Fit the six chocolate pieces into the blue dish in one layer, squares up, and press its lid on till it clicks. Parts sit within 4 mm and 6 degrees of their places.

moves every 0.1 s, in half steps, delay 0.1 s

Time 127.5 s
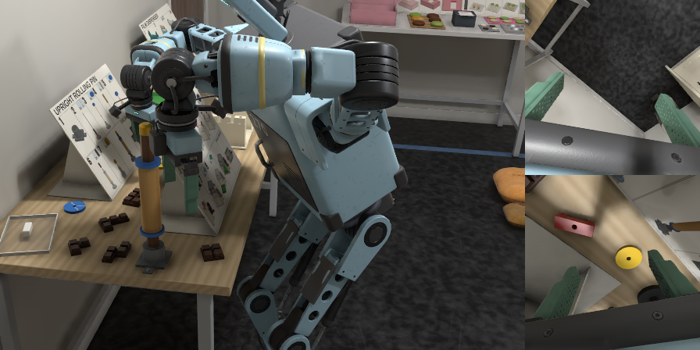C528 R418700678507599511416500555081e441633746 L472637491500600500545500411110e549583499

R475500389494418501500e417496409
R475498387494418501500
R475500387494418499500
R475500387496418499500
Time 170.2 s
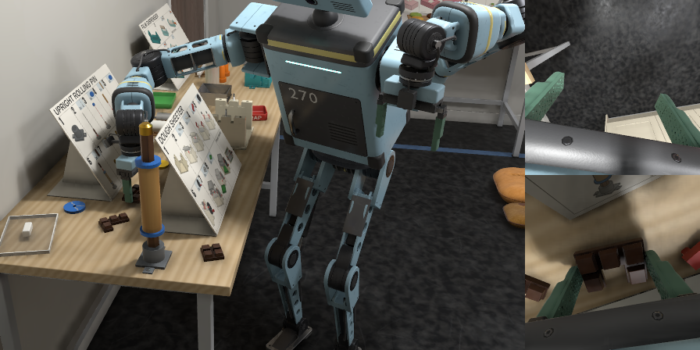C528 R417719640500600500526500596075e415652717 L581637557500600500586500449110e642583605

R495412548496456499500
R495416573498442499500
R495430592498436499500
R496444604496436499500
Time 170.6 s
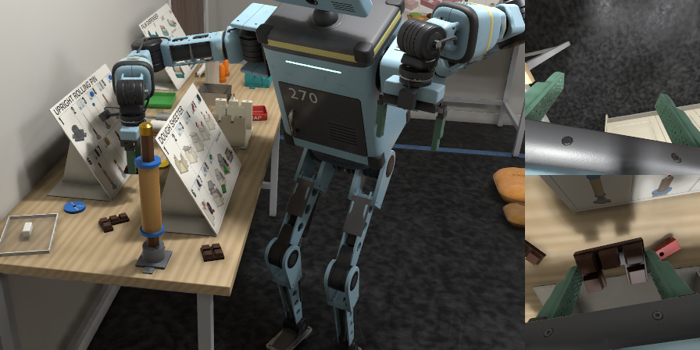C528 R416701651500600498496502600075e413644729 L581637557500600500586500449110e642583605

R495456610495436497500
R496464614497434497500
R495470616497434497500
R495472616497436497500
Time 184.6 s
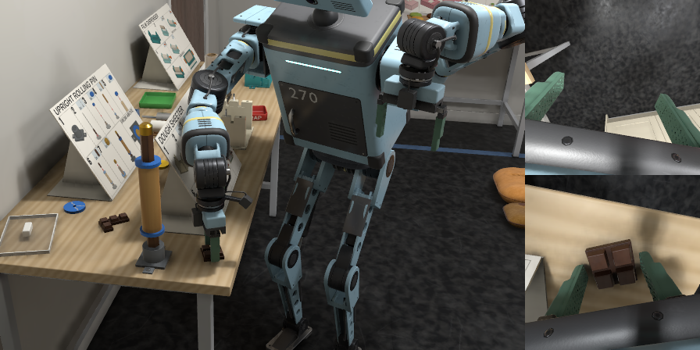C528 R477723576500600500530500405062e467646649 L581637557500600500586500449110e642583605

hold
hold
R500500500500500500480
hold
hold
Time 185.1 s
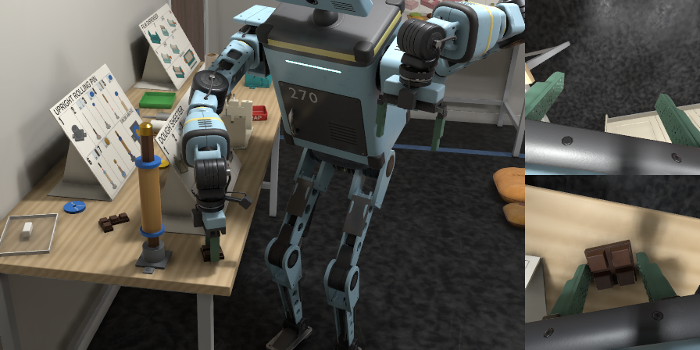C528 R477723575500600500531500405050e467646649 L581637557500600500586500449110e642583605

hold
R500488500
R500468500500500500492
R499442502
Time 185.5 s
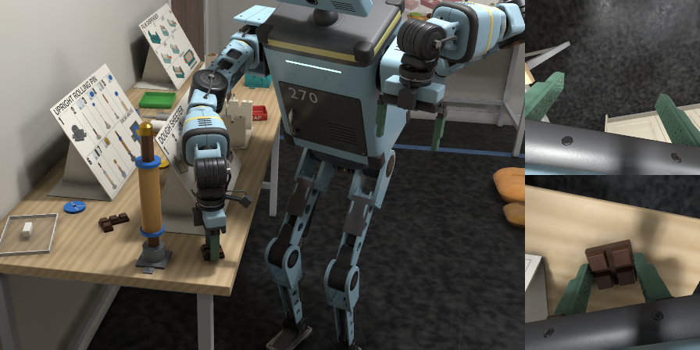C528 R477720575500600500531499405050e466644649 L581637557500600500586500449110e642583605

R498420509
R497400513498502499500
R496386519498506499500
R495380522498506499500e459418524
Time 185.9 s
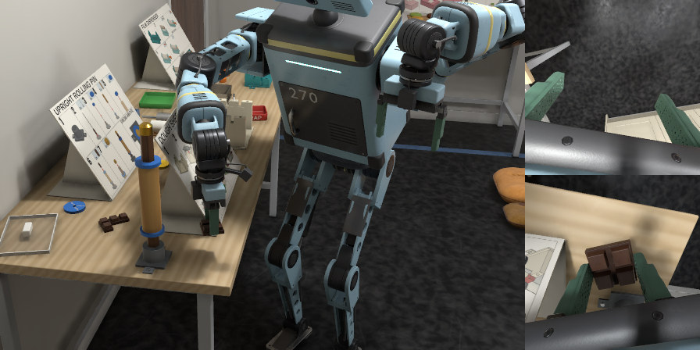C528 R476703577500600498529498404050e459635651 L581637557500600500586500449110e642583605

R495378522498506499500
R495380524498506499500
R495380524496506499500
R491382531496506499500
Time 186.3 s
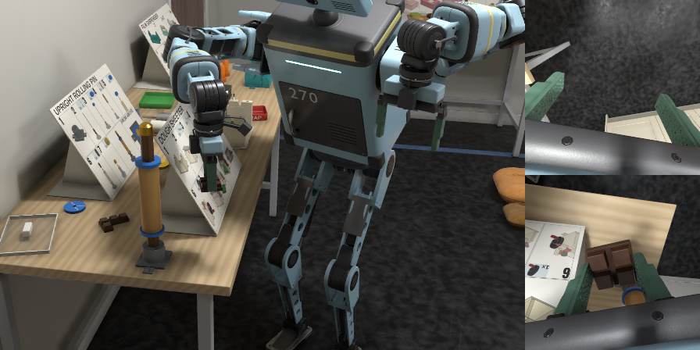C528 R475676583501600495525495403050e451618657 L582637557500600500586500449110e642583605

R484388543498506499500
R473400558498506499500
R463418577496506499500
R452440592496506499500e435460590
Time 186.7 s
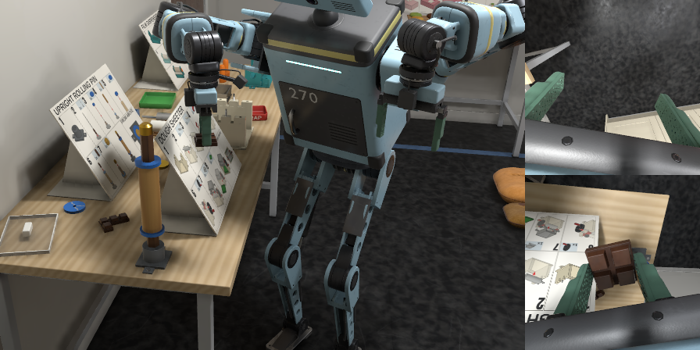C528 R471653593501600492520491402050e443605667 L582637557500600500586500449110e642583605

R444462600498506499500
R441474605498506499500
R439482605498506499500
R439486605498506499500
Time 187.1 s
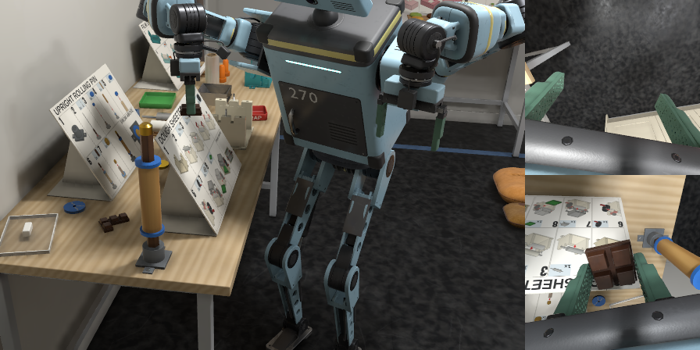C528 R459645615501599488516488402050e428599689 L581637557500600500586500449110e642583605

R439488607498506499500e456512615
R441492607498506499500
R444500608496506499500
R444512608496506501500
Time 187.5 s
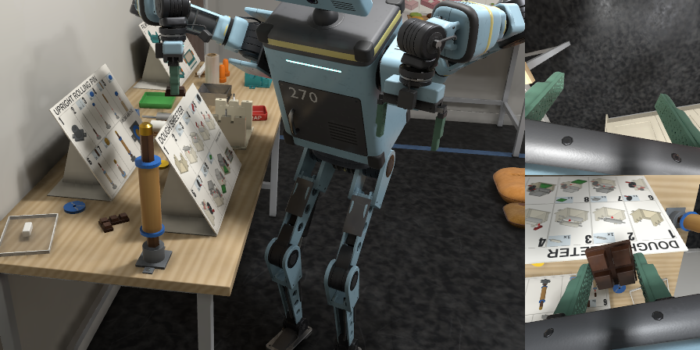C528 R446642639502599484511484402050e418603714 L582637557500600500586500449110e642583605

R446520608498506500500
R448530609498506499500
R452536608498506499500
R454542608498506500500
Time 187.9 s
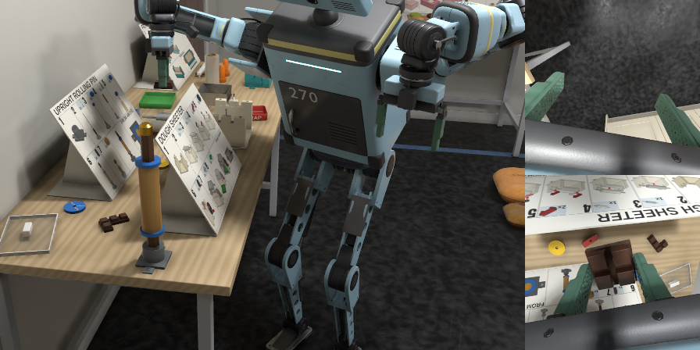C528 R435647663501598481506481402050e415615741 L581637557500600500586500449110e642583605

R455544605496506501500
R455542605496506499500
R455540605498506499500
R456540607498506500500
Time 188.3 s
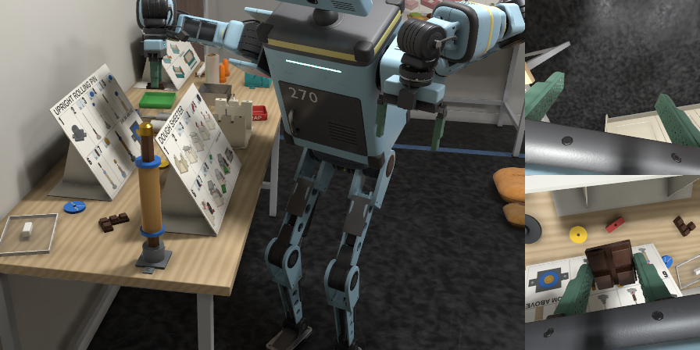C528 R425656686500597477502477403050e422631767 L581637557500600500586500449110e642583605

R456536607496506501500
R456534609496506501500
R456532609496506501500e586526576
R458530609496506501500e589500571
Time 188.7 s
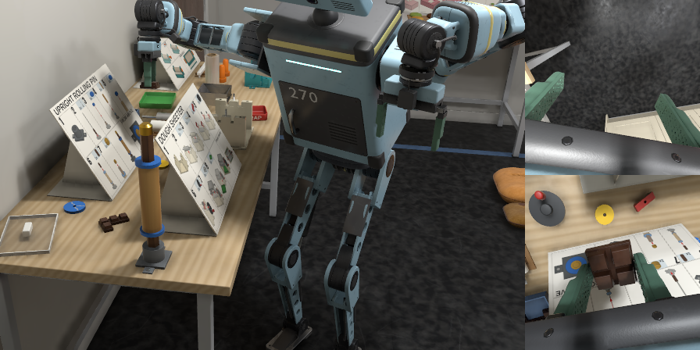C528 R415664710499597474498474403050e439644787 L581637557500600500586500449110e642583605

R459528611498506500500
R457526611496506501500
R456528609496506501500e564496536
R456532607498504500500
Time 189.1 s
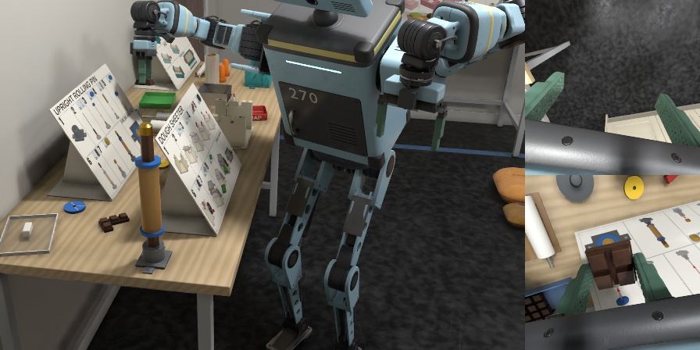C528 R406670734498596471494471404050e457646799 L582637557500600500586500449110e642583606

R453536606
R449548596
R443564581e499514496
R437580562e481520488
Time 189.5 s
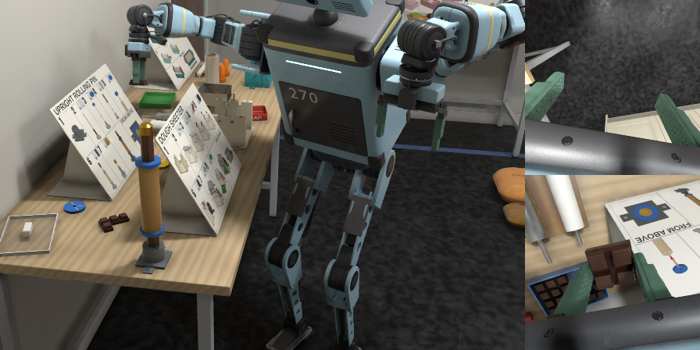C528 R395680757498596471492471405050e466644803 L582637557500600500586500449110e642583605

R434592541e469518483
R437594521e462516478
R445588509500502502500e459514477
R455572502e464514478
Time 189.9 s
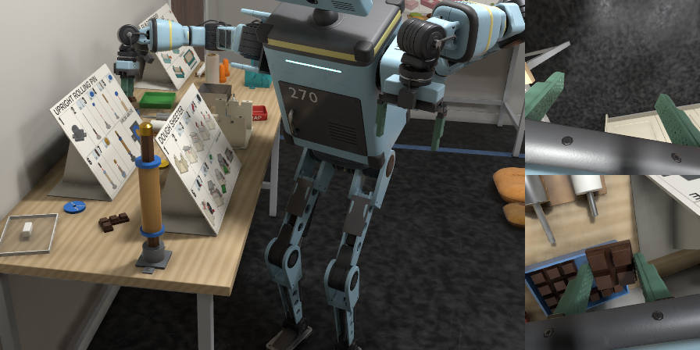C528 R382700765498596471492471405050e460648800 L581637557500600500586500449110e642583606

R465556498e468514479
R474538496
R483524498
R491514498
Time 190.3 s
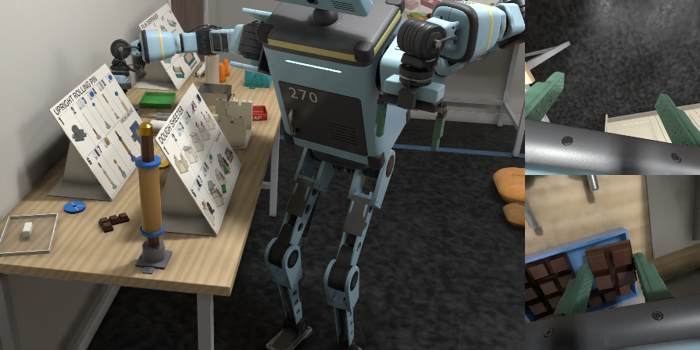C528 R375711766497596471492471405050e453651796 L581637557500600500586500449110e642583606

hold
hold
hold
R498504499
R498508499
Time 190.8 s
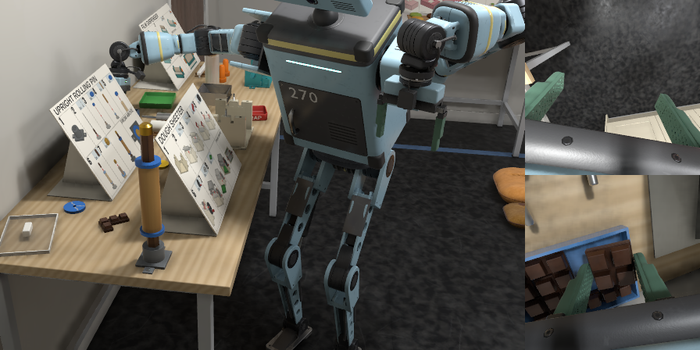C528 R375712766497596471492471405050e452651795 L582637557500600500586500449110e642583605

R496512499500502500500
R498514499
R500516498
R500516498
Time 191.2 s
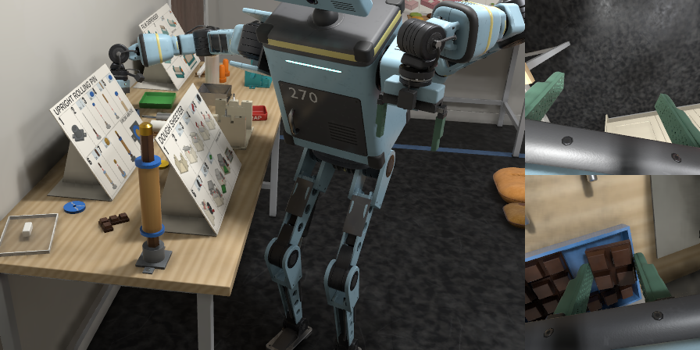C528 R374714765497596471491471405050e451652794 L581637557500600500586500449110e642583605

R498516500
R500516502
R500512500500502500500
R502510500
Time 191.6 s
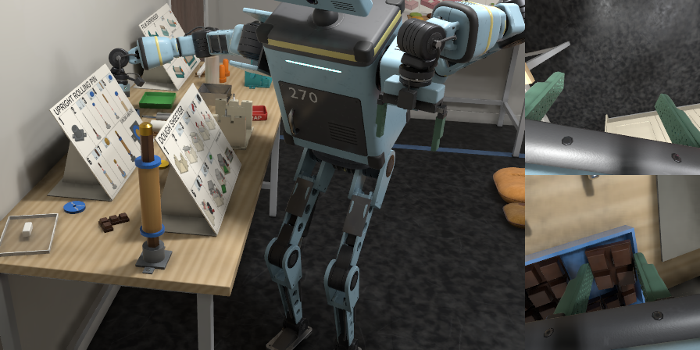C528 R374718765497596471491471405050e451652794 L581637557500600500586500449110e642583605

R502508500
R502506500
R500502500e500508498
hold
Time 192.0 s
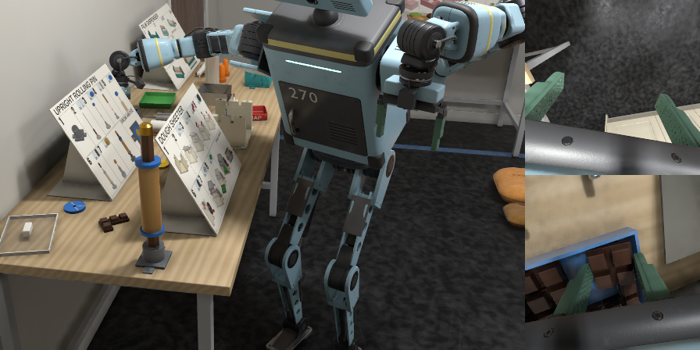C528 R374720765496596471490471405050e451653794 L581637557500600500586500449110e642583605

hold
R500500500500500500510
R500500500500500500506
hold
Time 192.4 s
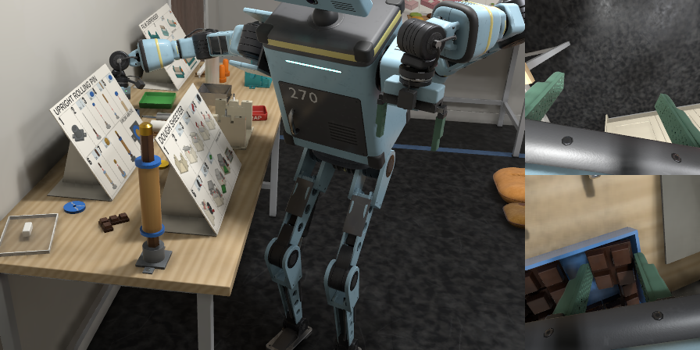C528 R374720765496596471490471405058e451654793 L581637557500600500586500449110e642583605

hold
hold
R500500498
R501500494
hold
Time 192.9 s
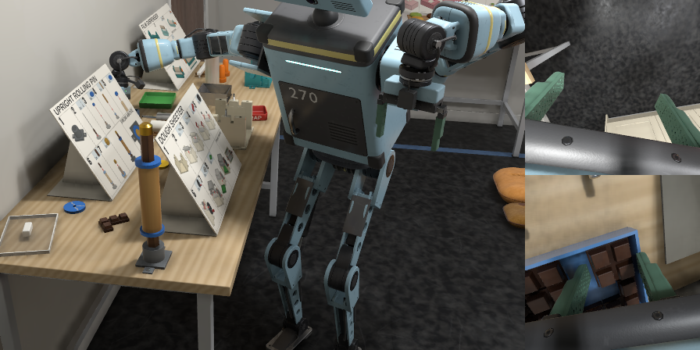C528 R374720765496596471490471405056e451654793 L582637557500600500586500449110e642583605

R501500498
R502500500
R502498500
R500492500
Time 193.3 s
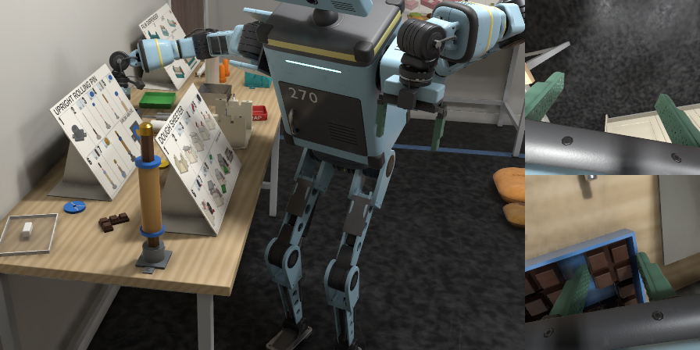C528 R374720764496596472490471405056e451654794 L581637557500600500586500449110e642583605

R499484502
R499474502
R500468500
R500468500
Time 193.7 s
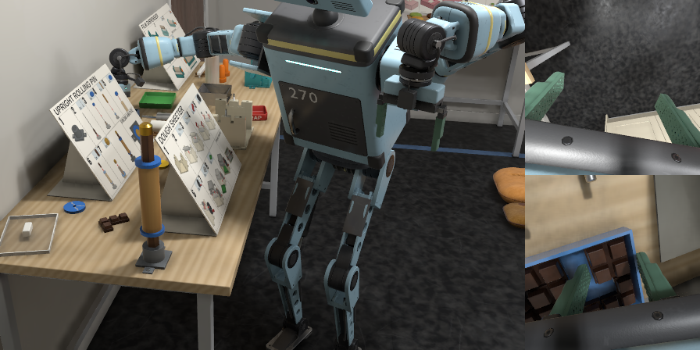C528 R374716765496596471490471405056e451651794 L581637557500600500586500449110e642583605

R500476500
R500486500
Re502506500
hold
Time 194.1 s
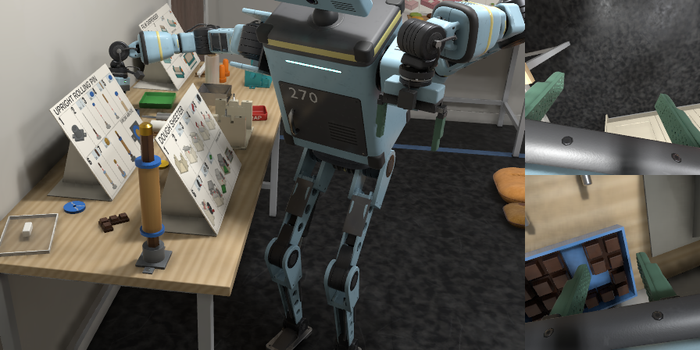C528 R374711765496596471490471405056e452650795 L582637557500600500586500449110e642583605

hold
R510482500500500500480
R523462501
R537440501
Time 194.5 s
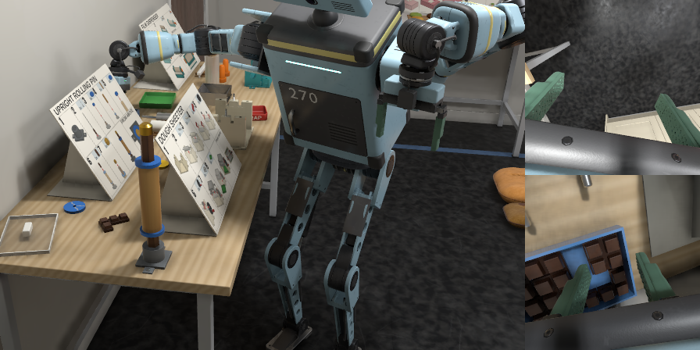C528 R375710765496596471490471405048e452651795 L581637557500600500586500449110e642583605

R551424498e539486526
R565418487e550490527
R578426473e551494525
R585462451e552504520
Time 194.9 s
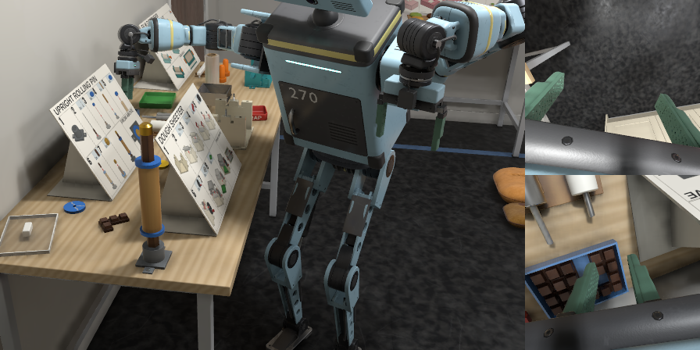C528 R386694763496596472490471405036e462648801 L581637557500600500586500449110e642583605

R584502429e544512514
R571530411e524516505
R557546402500498498500e499514496
R540542394501494498500e466506486
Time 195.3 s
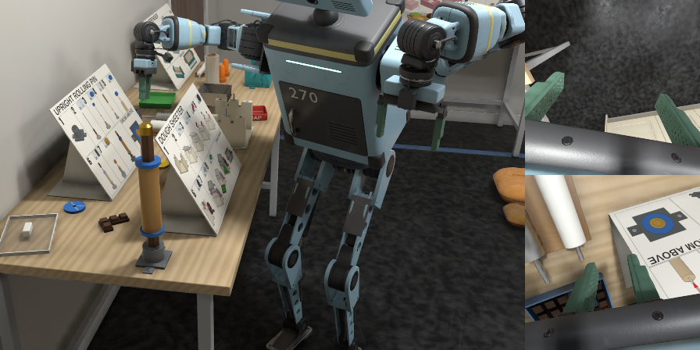C528 R403692749496596472490471405036e471649804 L582637557500600500586500449110e642583605

R528532386505488497500e434500475
R514520379506484499500e411492462
R504510378506484501500e395478447
R498504379506482501500e390470434
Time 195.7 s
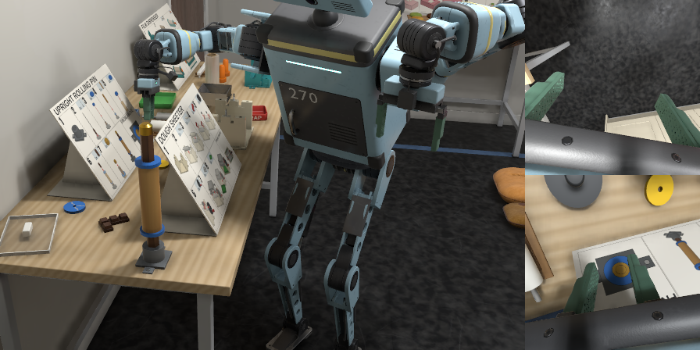C528 R409699721499597475499475403036e452648796 L582637557500600500586500449110e642583606

R496502380508482500500e388466418
R494500378508482500500e393460406
R494498378506482501500e400448392
R494498380506484501500
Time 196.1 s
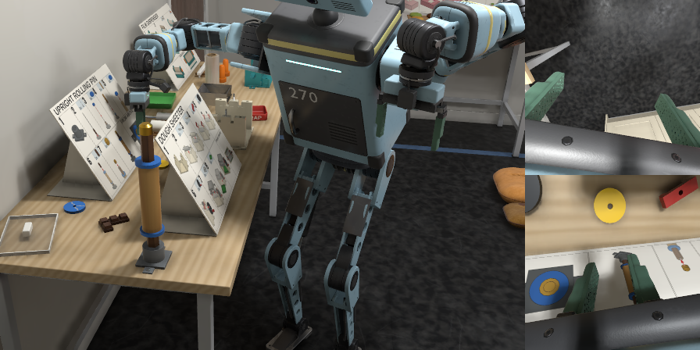C528 R409700698502598481511481402036e433642781 L581637557500600500586500449110e642583605

R495500378506484501500
R495498376505482503500e439450366
R495500378507482502500
R494498380507482502500
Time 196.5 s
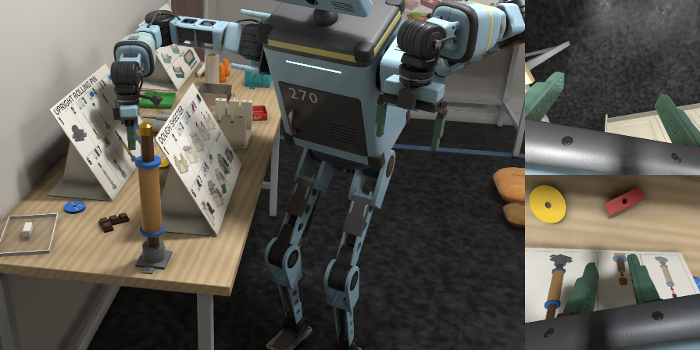C528 R408700671504599487523486404036e416630753 L581637557500600500586500449110e642583606

R498500379507482502500
R496498380505482503500
R496500380505482503500e510488362
R500508379505482505500e522496361
